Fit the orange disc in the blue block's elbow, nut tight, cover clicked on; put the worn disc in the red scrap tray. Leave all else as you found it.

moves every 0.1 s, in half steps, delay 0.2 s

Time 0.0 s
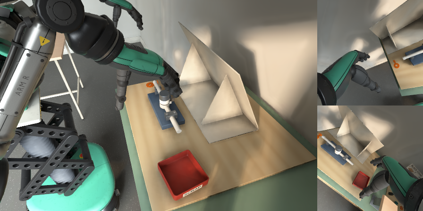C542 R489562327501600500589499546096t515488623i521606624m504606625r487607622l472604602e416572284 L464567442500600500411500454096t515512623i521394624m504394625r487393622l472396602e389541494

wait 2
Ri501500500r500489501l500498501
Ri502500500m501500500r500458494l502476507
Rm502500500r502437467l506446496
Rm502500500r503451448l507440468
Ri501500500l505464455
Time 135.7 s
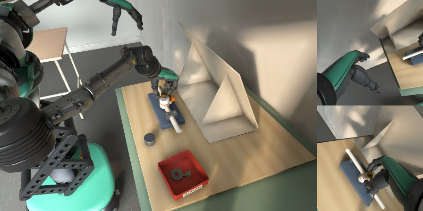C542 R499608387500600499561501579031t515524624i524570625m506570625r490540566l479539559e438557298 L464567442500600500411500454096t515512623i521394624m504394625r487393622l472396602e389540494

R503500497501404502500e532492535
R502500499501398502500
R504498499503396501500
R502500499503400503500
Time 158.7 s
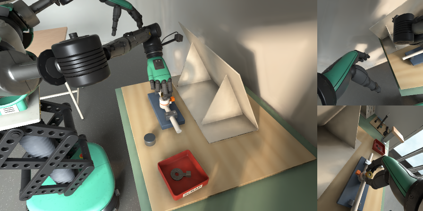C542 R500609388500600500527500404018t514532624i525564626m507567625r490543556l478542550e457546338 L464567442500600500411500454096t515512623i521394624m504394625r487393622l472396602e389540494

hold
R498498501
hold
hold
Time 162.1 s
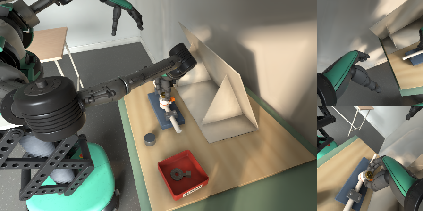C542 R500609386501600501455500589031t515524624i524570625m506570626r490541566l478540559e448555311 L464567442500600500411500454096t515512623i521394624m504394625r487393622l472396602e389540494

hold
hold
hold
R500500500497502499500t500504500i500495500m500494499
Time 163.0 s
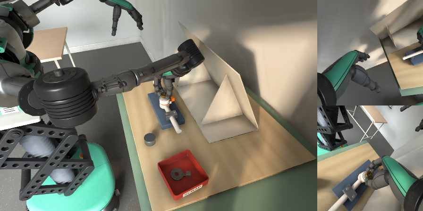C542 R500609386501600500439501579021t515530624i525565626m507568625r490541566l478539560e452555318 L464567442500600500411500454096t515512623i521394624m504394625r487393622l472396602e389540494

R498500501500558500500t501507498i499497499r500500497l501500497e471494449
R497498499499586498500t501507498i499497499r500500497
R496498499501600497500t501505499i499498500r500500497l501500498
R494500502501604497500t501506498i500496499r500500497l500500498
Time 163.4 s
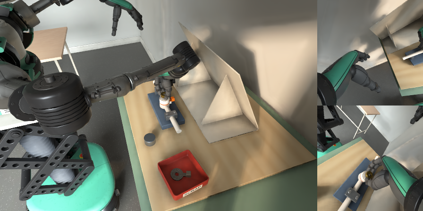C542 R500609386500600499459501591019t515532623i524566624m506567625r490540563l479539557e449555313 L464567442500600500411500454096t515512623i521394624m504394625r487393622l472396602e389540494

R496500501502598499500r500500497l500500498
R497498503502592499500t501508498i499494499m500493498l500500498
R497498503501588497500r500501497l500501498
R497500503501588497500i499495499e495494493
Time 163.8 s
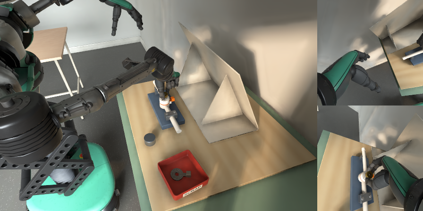C542 R499609386500600499530501595019t515532623i524565624m506567625r490540559l479539554e440556300 L464567442500600500411500454096t515512623i521394624m504394625r487393622l472396602e389540494

R497500503499590498500t502509498l500501499
R497500503499594498500r499501499l500501499
R497500503499600498500e539476543
R499500503499606498500
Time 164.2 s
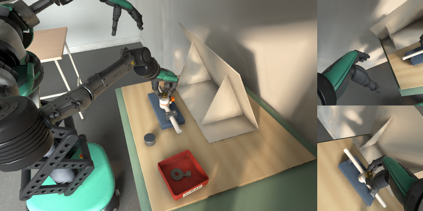C542 R499609387500600500587500550018t514532623i524565625m506566625r490541557l479540552e439554300 L464567442500600500411500454096t515512623i521394624m504394625r487393622l472396602e389540494

R499500504497610499500m501493498r500502499l500501499e552464585
R499500504497610499500
R501498504497610499500e548476602
R501498504497610499500
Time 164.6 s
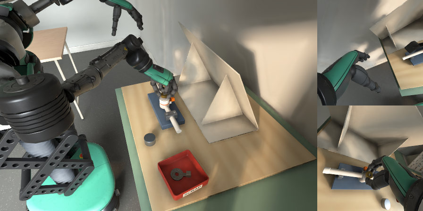C542 R499609387500600501599500485018t515532623i524565625m506566625r490542556l478541551e447549310 L464567442500600500411500454096t515512623i521394624m504394625r487393622l472396602e389540494

R501500504497610499500e534496600
R500500506498592501500
R500498506498568501500e512488562
R499498504498540501500
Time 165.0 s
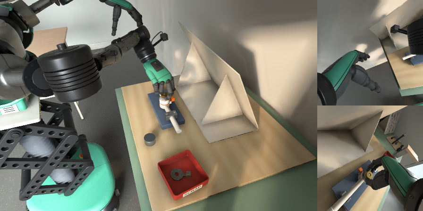C542 R499609388501600500557500418019t514532623i524565625m507566625r490543556l478542550e456547330 L464567442500600500411500454096t515512623i521394624m504394625r487393622l472396602e389540494

hold
hold
Rt503508498m499491497
R500500500500500500500
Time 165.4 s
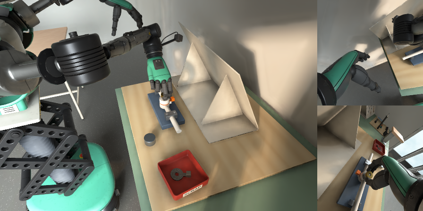C542 R500609388501600499527499404019t514532623i524565625m507567626r490543556l478542550e457545338 L464567442500600500411500454096t515512623i521394624m504394625r487393622l472396602e389540494

hold
hold
hold
R500500500
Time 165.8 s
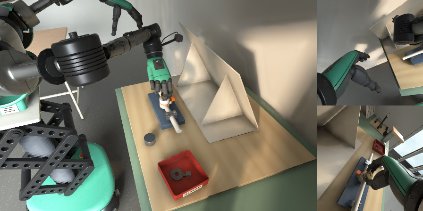C542 R500609388501600499527499404018t514532623i524565625m506566626r490543556l478542550e457545338 L464567442500600500411500454096t515512623i521394624m504394625r487393622l472396602e389540494

hold
hold
hold
hold
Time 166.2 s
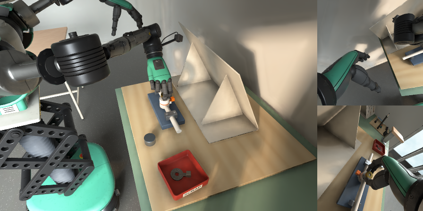C542 R500609388501600499527499404018t515532623i524565625m506566626r490543556l478542550e457545338 L464567442500600500411500454096t515512623i521394624m504394625r487393622l472396602e389540494

R499500503500498500500t502505499i499497500m500496499
R498500505503494501500t500501500i500499500m500499500
R498500505503478501500t500499500i500501500m500501500
R499500503501458502500t500498500i500501499m500501499
R498500501500432500500t500497500i500501499m500501499
R496500499500408500500t500497500i500502500m500502500e477496425
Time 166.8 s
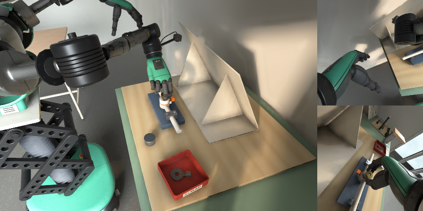C542 R499609388500600500534500406021t515531624i524567625m506568626r490543556l478542550e457545336 L464567442500600500411500454096t515512623i521394624m504394625r487393622l472396602e389540494

R495498498500396500500
R496498495501394502500i500500501m500501500e461510404 Le501498502
R496500495501394502500t500499500i500499500
R497500497503394501500t500497501i500499500r500499502l500499501
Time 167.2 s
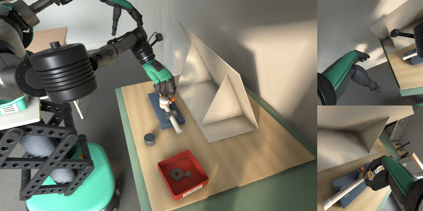C542 R499609388500600500583500444026t515528623i524569625m506570626r490543556l478542550e453545322 L464567442500600500411500454096t515512623i521394624m504394625r487393622l472396602e389539494

R499500496503394501500i500501500r500498506l501498505
R499500496502394499500r500498506l500499504
R501498496504400499500t500499500r500499502l501498504
R502498495504408501500i500501500r500500502l501499504e477512472
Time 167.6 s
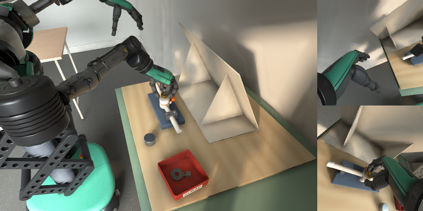C542 R498609387499600499596501528029t515525624i524568625m506570626r490542560l478540554e440553301 L464567442500600500411500454096t515512623i521394624m504394625r487393622l472396602e389540494

R503498497503412501500t500499500r500500502l501499504
R503498497503414501500r500500503
R503500497501414502500
R504500499501408502500r500500502l500500501
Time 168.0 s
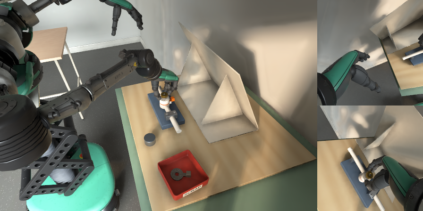C542 R498609387500600499563500578030t514525624i524569625m506571626r490541563l479539558e437554298 L464567442500600500411500454096t515512623i521394624m504394625r487393622l472396602e388539494

R504500499503400503500
R504498499503396503500r500499501
R502498499501398502500r500499501
R502498499501416502500
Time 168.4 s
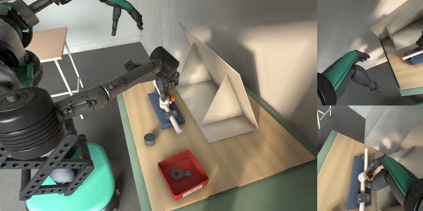C542 R499609386500600499500501600031t514524624i524570625m506571626r490541565l479539559e443555304 L464567442500600500411500454096t515512623i521394624m504394625r487393622l472396602e388539494

R502498499501440502500e531496557
R500500500500466500500
hold
hold
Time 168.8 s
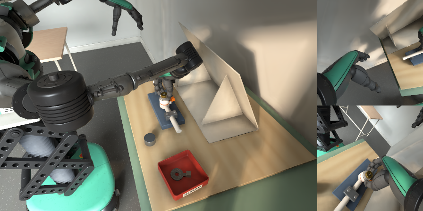C542 R500609386500600501442499582031t514524624i524570625m506571626r490540566l479539560e452555318 L464567442500600500411500454096t515512623i521394624m504394625r487393622l472396602e389539494

hold
R500500500498502501500t501503500i500498500m501497500
Rt501505500i500492500m501491500
R500498500498504501500i500490500m500494500
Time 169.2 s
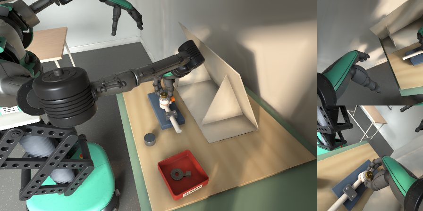C542 R500609386500600501438500578031t514524624i524570625m506571626r490540566l479539560e453554319 L464567442500600500411500454096t515512623i521394624m504394625r487393622l472396602e389540494

R499498498498506501500t500504500i500498500m500500499
R501500497500514500500t500504500i500502500
R501500497500528500500t500504500
R497500499499558498500t500501499i499497499m500497499
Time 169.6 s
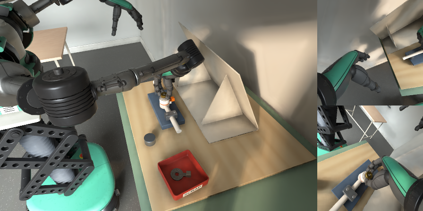C542 R499609386500600499440500580021t515529624i524564626m506567626r490540566l479539560e453554319 L464567442500600500411500454096t515512623i521394624m504394625r487393622l472396602e389540494

R496500501499586498500t500504499i499493499m500494499r500500499l500501499
R496498499499600498500t501508497i499491498m499492498r500500497l501500497e449498425
R496498499499604498500t501511497i499492498l501500497
R496498501501598497500t502512496i498492497m499492497r500500497l501500497
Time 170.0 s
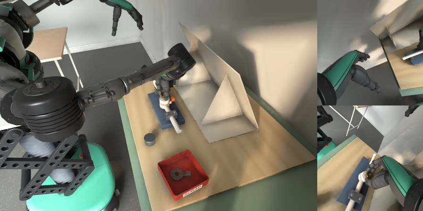C542 R499609386500600499476501597020t515531624i524565626m507567625r490540566l479539559e447555309 L464567442500600500411500454096t515512623i521394624m504394625r487393622l472396602e389540494

R496498501501592497500r500500497l501500497
R499498503501590497500r500500497
R499498503499588498500t503511497i499492498r500500497l500500498
R498498501499588498500r500501497l500500498e509490507
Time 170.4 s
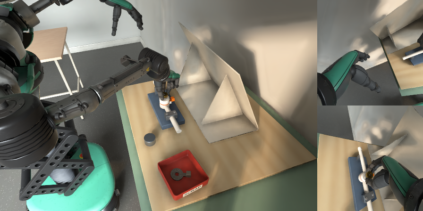C542 R499609386499600499546501589018t514532624i524564625m506566625r490540562l479539555e438555299 L464567442500600500411500454096t515512623i521394624m504394625r487393622l472396602e389540494

R499498503499594498500
R499498503499602498500r500501498l500501499e533474545
R499498503497606499500
R499498503497608499500e552460583
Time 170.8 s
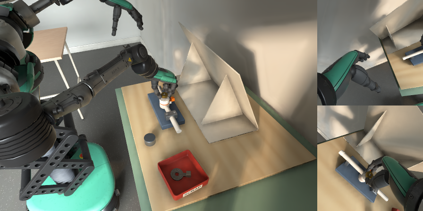C542 R499609387499600500594501533018t515532624i524564625m506566625r491541558l479539553e441553302 L464567442500600500411500454096t515512623i521394624m504394625r487393622l472396602e389540494

R499498504497610497500r499501499l500501499
R499496504495608498500
R499496503496586499500
R499498503498558501500m501494498r500501499l500501499
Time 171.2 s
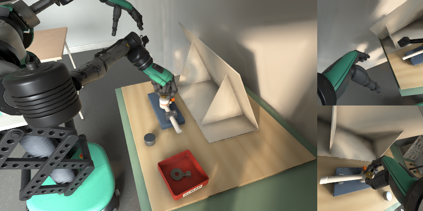C542 R499609388500600501594501465018t515532624i524564625m506566625r490541557l479540552e449547315 L464567442500600500411500454096t515512623i521394624m504394625r487393622l472396602e389540494

R499498503498540501500
R499496503498536501500e510496535
R499498503498536501500
R499498504498536501500
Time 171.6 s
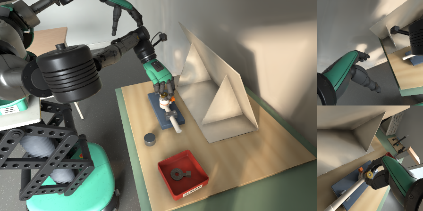C542 R499609388500600500566500425018t515532624i524564625m506566625r490542556l478542551e455546328 L464567442500600500411500454096t515512623i521394624m504394625r487393622l472396602e389540494

R499498504500542500500e508500533
R499498503500548500500e505488538
R499498503500534500500
hold
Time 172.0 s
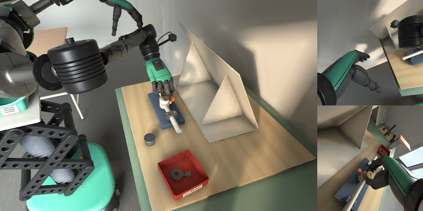C542 R500609388500600500542500409018t514532624i524564625m507567625r490542556l478542551e457546335 L464567442500600500411500454096t515512623i521394624m504394625r487393622l472396602e389540494

R498496505500502500500m499492497r500501500
hold
R498498501
hold
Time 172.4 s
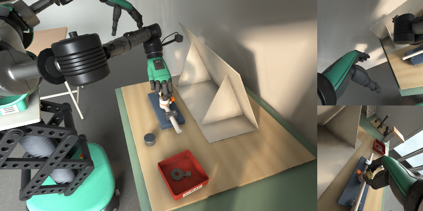C542 R500609388500600500528500404018t514533624i525564626m506567625r490543556l478542551e457545338 L464567442500600500411500454096t515512623i521394624m504394625r487393622l472396602e389540494

hold
hold
R500498500500500500500
hold
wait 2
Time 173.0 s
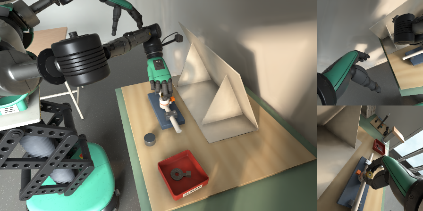C542 R500609388500600500528500404018t515532624i524564625m506566625r490543556l478542551e457545338 L464567442500600500411500454096t515512623i521394624m504394625r487393622l472396602e389540494

hold
R499498503500498500500t502506499i499495499m500496499
R498498505501494502500t500501500i500499500m500499500
R497498503501478502500t500499500i500501500m500501500
R497500503500460500500t500498500i500501500m500501500
R497500499500432500500t500497500i500501500m500502500
R497500497501408502500t500497500i500502500e477496425
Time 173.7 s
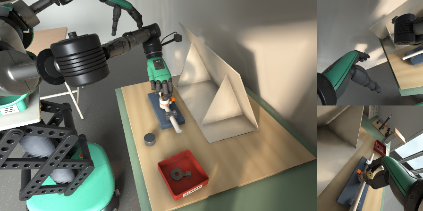C542 R499609388499600500534500406020t515532624i525566626m506568626r490543556l478542551e457545337 L464567442500600500411500454096t515512623i521394624m504394625r487393622l472396602e389540494

R494500496501396502500t500497500i500503499m500503499
R495498498502394499500t500496500i499503499m500501499r500498503l500499503e461512404
R497498497502394499500m500499500r500497504
R499498496503394501500t501497500r500498506l501498506
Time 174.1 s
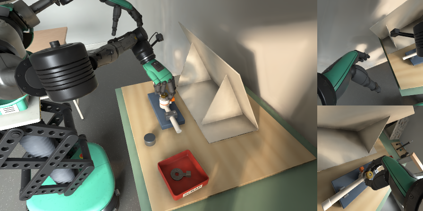C542 R499609388499600499588501452027t514528624i525569625m506571625r490543556l478542551e450546318 L464567442500600500411500454096t515512623i521394624m504394625r487393622l472396602e389540494

R499500496501394502500r500499503l500499503e447534419
R499500496503394501500r500500502
R499498496503400501500r500500502l500500502
R502498495503408501500
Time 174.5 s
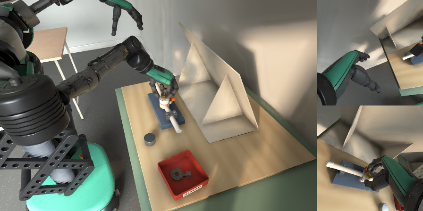C542 R498609387499600499598501518030t515525624i524570625m506570626r490540562l478540556e443551304 L464567442500600500411500454096t515512623i521394624m504394625r487393622l472396602e389540494

R503500497503412501500r500500502
R503500497503414501500r500500502l501500501e505500502
R503500497503412503500r500500502l501500501
R503498497503408503500
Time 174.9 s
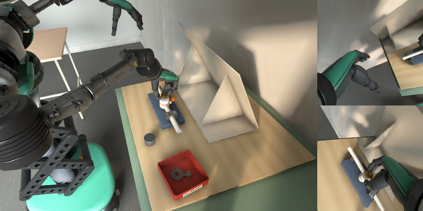C542 R498609387500600498563501578031t515524624i524570625m506570626r490540564l478540558e438555298 L464567442500600500411500454096t515512623i521394624m504394625r487393622l472396602e389540494

R503500497503402503500l500499501
R504498499503396503500
R503498501501398504500
R503498501501416502500
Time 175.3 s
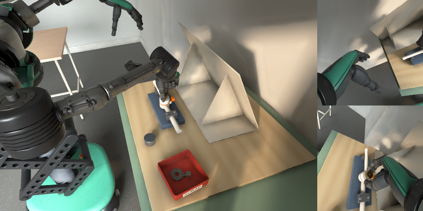C542 R499609386500600499490501600031t515524624i524570625m506570626r490540566l479539559e446554308 L464567442500600500411500454096t515512623i521394624m504394625r487393622l472396602e389540494

R500498500501438502500
R500498500501466502500
hold
hold
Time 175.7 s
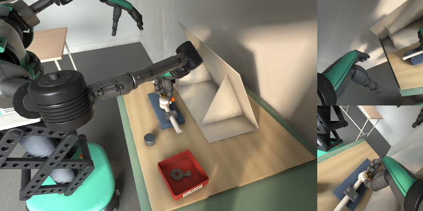C542 R500609386500600500439499579031t515524624i524570625m506570626r490540566l479539559e453555319 L464567442500600500411500454096t515512623i521394624m504394625r487393622l472396602e389540494

hold
R499500498497502499500t500504500i500495500m501494499
Rt500510500i500490500
R498500501499502498500t500507500i500493500m500499499
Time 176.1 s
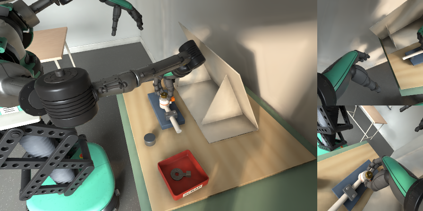C542 R500609386499600500438500578030t515524624i524570625m506569626r490540566l479539559e453555320 L464567442500600500411500454096t515512623i521394624m504394625r487393622l472396602e389540494

R500500500500504500500t500502499i499501499m500498499
R501500497500510500500t501508497i499499498m499494498r500500497l501501498
R499502498500518500500t502516494i498494497m499490496e492494484
R497500499499538498500i499492498r500500497l501500497
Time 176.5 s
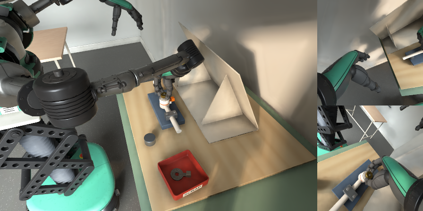C542 R500609386500600499440500580021t515530624i524566625m506567625r490540566l479539559e453555319 L464567442500600500411500454096t515512623i521394624m504394625r487393622l472396602e389540494

R498500501499562498500t501516495i499491498m500488496r500500497l500500498
R498500501501584497500r500500497l500500498
R496500501501598497500r500500497l500500498
R496500501500598500500r500500497l500501498e455498440
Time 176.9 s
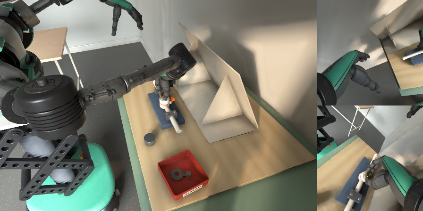C542 R499609386500600498471501596017t516532623i524564624m506566624r490540561l479539556e449555312 L464567442500600500411500454096t515512623i521394624m504394625r487393622l472396602e389540494

R498500501500594500500l500501498
R498500501499590498500
R496500501501588497500t501517494r500501498l500501498
R496500501501590497500
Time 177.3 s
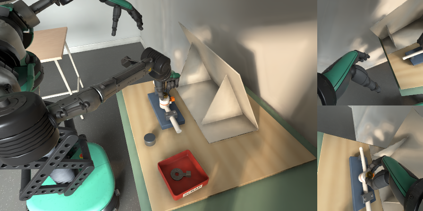C542 R499609386499600499540501592017t515532623i524563624m506566625r490540558l479540553e440555300 L464567442500600500411500454096t515512623i521394624m504394625r487393622l472396602e389540494

R498500501499592498500
R499500503497588499500m500487495r499501499l500501499
R498500501497564499500e524482525
R500500500499540498500
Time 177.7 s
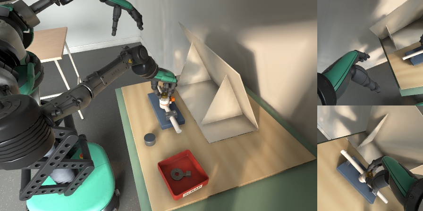C542 R498609387500600500591500541017t515533623i524563624m506566625r490541557l478542551e439554300 L464567442500600500411500454096t515512623i521394624m504394625r487393622l472396602e389540494

R497500499498530501500r500502499
R497500499498528501500
R498500501498528501500
R498500501498532501500
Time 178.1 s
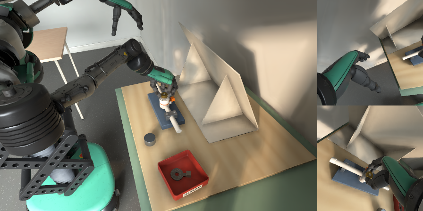C542 R499609387500600500598500519017t515533623i524564624m507567625r490543556l478542551e442552303 L464567442500600500411500454096t515512623i521394624m504394625r487393622l472396602e389540494

R497500499498546501500e524480536 Le501500502
R498500501500560500500
R498500501498566501500
R498500501498566501500e529482562
